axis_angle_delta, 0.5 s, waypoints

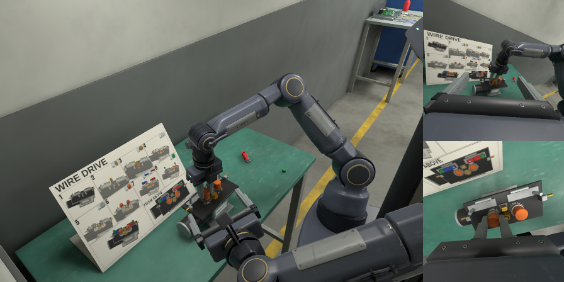R 497 18 941, 0 0 -100, -49 -87 0, 25. L 371 235 1144, 65 -73 -21, -68 -69 26, 110. Base. Camera 196 664 1664, 32 -75 -59, -93 -38 -2

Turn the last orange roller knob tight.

right position: 0.0 0.0 0.0; rotation: 0.00 0.00 -1.00 64.1; gripper: 0.0
left position: 0.0 0.0 0.0; rotation: 0.50 -0.86 -0.03 0.1
base: 0.0 0.0 0.0
